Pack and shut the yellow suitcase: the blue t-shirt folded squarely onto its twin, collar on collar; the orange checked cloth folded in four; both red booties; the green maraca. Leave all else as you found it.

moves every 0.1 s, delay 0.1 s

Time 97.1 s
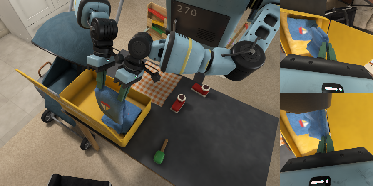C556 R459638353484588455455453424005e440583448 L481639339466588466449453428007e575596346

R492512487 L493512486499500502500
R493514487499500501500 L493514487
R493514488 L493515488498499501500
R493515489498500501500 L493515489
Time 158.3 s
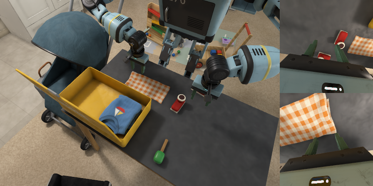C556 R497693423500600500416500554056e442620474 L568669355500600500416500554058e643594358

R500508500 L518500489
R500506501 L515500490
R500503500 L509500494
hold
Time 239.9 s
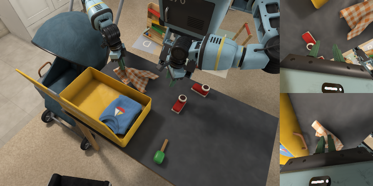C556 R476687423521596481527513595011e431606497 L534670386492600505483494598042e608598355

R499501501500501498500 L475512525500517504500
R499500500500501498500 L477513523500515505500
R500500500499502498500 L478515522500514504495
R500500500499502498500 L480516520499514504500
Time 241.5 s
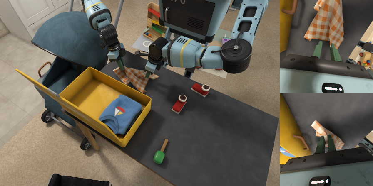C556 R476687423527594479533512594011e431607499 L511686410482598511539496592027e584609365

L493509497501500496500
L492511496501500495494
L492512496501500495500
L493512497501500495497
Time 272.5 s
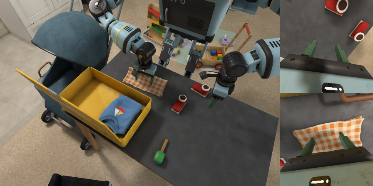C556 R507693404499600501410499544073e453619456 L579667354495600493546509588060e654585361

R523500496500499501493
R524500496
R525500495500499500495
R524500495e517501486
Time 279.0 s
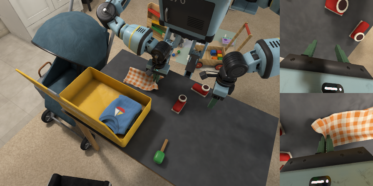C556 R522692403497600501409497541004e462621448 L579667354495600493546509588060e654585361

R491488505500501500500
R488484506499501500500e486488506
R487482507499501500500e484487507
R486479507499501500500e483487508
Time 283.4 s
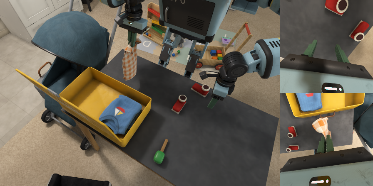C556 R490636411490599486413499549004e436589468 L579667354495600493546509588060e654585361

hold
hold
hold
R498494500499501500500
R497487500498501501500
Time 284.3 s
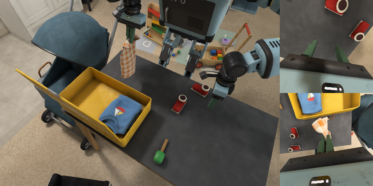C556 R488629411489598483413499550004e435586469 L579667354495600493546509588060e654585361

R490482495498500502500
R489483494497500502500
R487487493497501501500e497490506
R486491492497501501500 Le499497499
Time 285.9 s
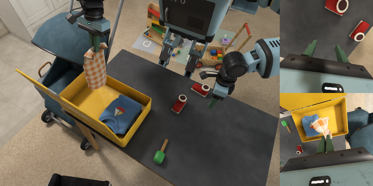C556 R454619384487597481416500554004e436580466 L579667354495600493546509588060e654584361

R497519494505500499500
R497522496505500498500
R498524496505501498500
R499526497505501499500
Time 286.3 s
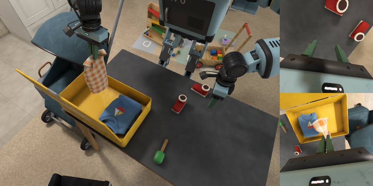C556 R453627381490599489416497554004e439583461 L579667354495600493546509588060e653584361

R499526498504500499500
R500524498503500499500
R500522499503500499500
R500519499503500500500
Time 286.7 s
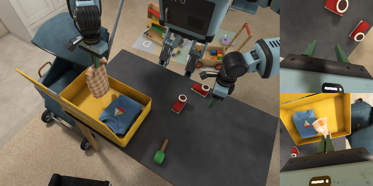C556 R452638380492600495416496554004e441588458 L579667354495600493546509588060e654584361

R500511499502500500500
R500504500
hold
hold
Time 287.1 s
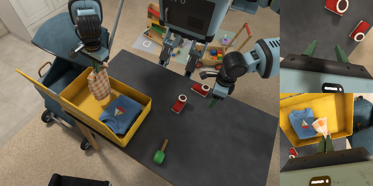C556 R452643380492600498416494554004e443590456 L579667354495600493546509588060e654584361

hold
hold
hold
hold
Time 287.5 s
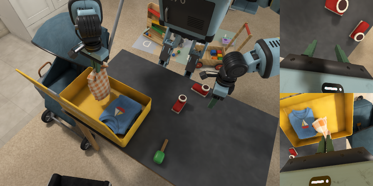C556 R452643380492600498416494554004e442591457 L579667354495600493546509588060e654584361

hold
hold
hold
R499501499
R499502498501500500500
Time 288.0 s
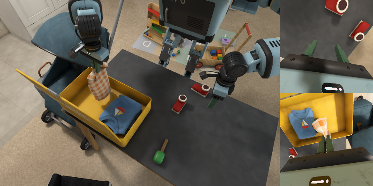C556 R452643380492600498416494554004e442591457 L579667354495600493546509588060e654584361

R499503497502500500500
R498504496
R497505497501500501500
R497505498502500501500
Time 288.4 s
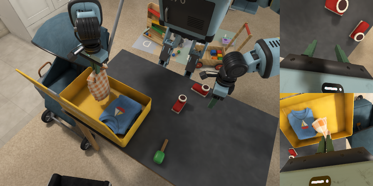C556 R452644379493600500416494554004e444591455 L579667354495600493546509588060e654584361

R498506498e503498495
R498507498502500500500
R496507501502500501500
R494508503502500502500
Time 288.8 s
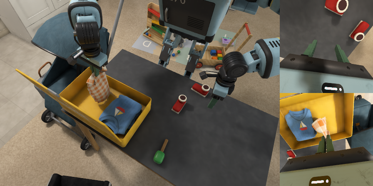C556 R450647378492600503416491554004e445591453 L579667354495600493546509588060e654584361

R488510507502500502500
R484511509502500502500
R482512511502500502500
R482512511502500502500
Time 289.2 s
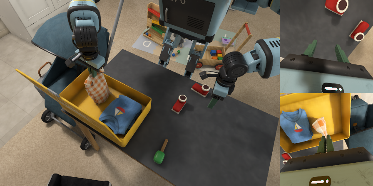C556 R446651381489599506417487554004e445592454 L579667354495600493546509588060e654584361

R482513511502500502500
R483514510502500503500
R484515510502500503500
R485515510501500503500
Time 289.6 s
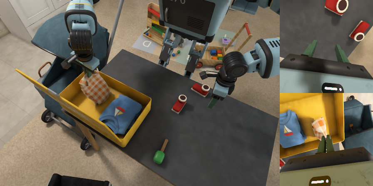C556 R438657385486599509417483553004e443595457 L579667354495600493546509588060e654584361

R485516509501500503500
R486517509502500502500
R487516508502500502500
R489515506501500503500
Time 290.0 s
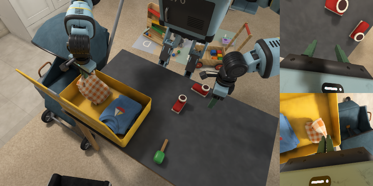C556 R432664390482598512418479553004e442598459 L579667354495600493546509588060e654584361

R492514505501500502500e500502500
R493514505501500502500
R494512503
R495512503501500501500
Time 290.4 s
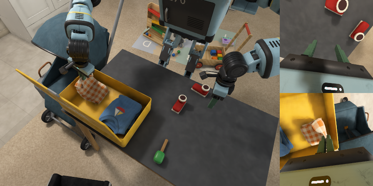C556 R428670392479597513418475552004e442599460 L579667354495600493546509588060e654584361

R496510502
R497509502500500501500
R498509502500500501500
R498509501
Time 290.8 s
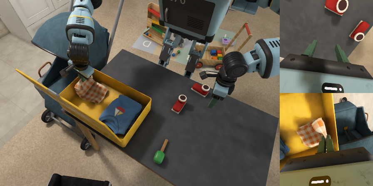C556 R426675393478596514419473552004e443602460 L579667354495600493546509588060e654584361

R499508500
R499506500500500501500
hold
hold
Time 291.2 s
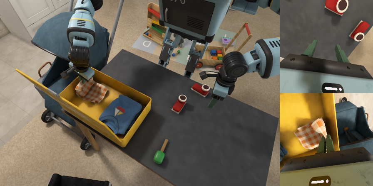C556 R425679394477596514419473552004e443604459 L579667354495600493546509588060e654584361

hold
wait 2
R502501500500500499500
R504501499499500498500
R505502498499500497500
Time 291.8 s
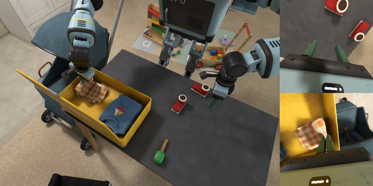C556 R426679394477596514419473552004e443604459 L579667354495600493546509588060e654584361

R505503497499500497500
R507505497498500497500
R507505497497500497500
R507506497497500496500
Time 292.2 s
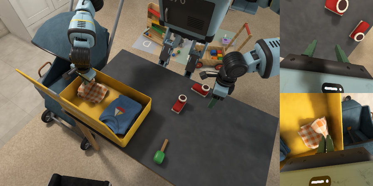C556 R428681392482598512418478553004e444605459 L579667354495600493546509588060e654584361

R508507497498500496500
R510510496498500496500
R511511495497500495500
R511513496497500495500
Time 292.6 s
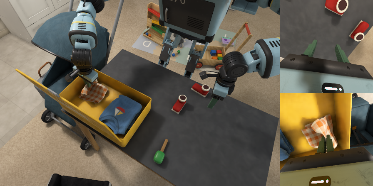C556 R432684391488599508417485553004e444607460 L579667354495600493546509588060e654584361

R511515496497500496500
R510516497497500496500
R508514497498500496500
R505513498498500497500
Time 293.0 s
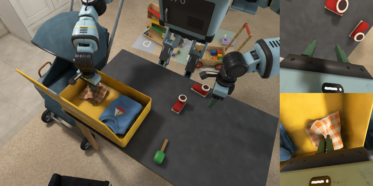C556 R436690389494600504416493554004e446611460 L579667354495600493546509588060e654584361

R503512499
R502510499
R502508499500500499500
R501507500
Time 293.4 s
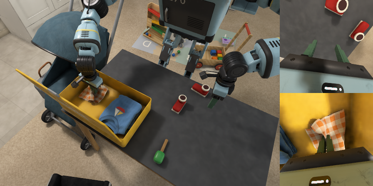C556 R438695389496600502416496554004e447614459 L579667354495600493546509588060e654584361

R501506500
hold
R500501500
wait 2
R502501499
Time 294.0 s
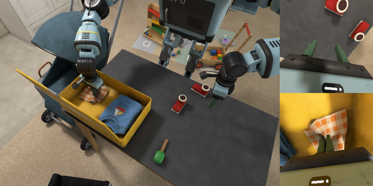C556 R438697389497600502416496554004e448615459 L579667354495600493546509588060e654584361

R504501499
R504501499e500497498
R504501499500500500516
hold
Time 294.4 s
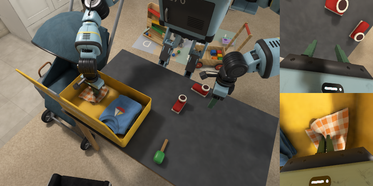C556 R440698388497600502416496554007e449615458 L579667354495600493546509588060e654584361

hold
hold
R499500500500500500514
hold
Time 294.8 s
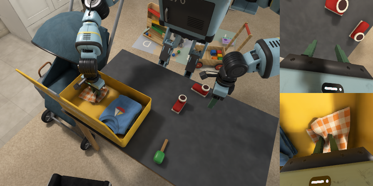C556 R440698388497600502416496554027e449615458 L579667354495600493546509588060e654584361

R500499500
R501497500
R500495500
R500492500
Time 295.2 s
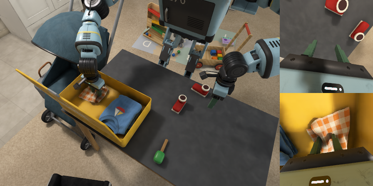C556 R440697388497600502416496554034e449614458 L579667354495600493546509588060e654584361

R500489500
R500486500
R499485500500500500496
R498485501
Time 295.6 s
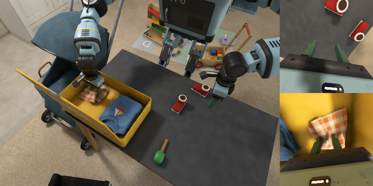C556 R440692388497600502416496554034e447612459 L579667354495600493546509588060e654584361

R498486501499500499494
R497489501499500498500
R495491501499500498496
R495493501
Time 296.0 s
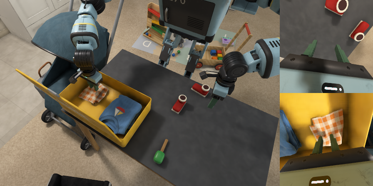C556 R439686388498600501416498554020e444610461 L579667354495600493546509588060e654584361

R496494500499500499500
hold
R499499500
hold
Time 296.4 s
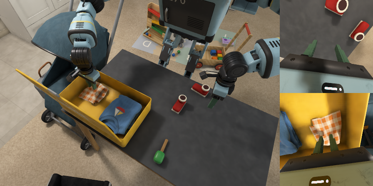C556 R437684388500600500416500554020e443609463 L579667354495600493546509588060e654584361

hold
R499503499
R499506498500500499500
R500509497
R500510497500500499497
R499512497
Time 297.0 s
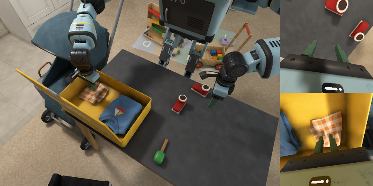C556 R437687388500600500416501554020e444610461 L579667354495600493546509588060e654584361

R499512497
R499512497499500499500
R499512497
R499513498
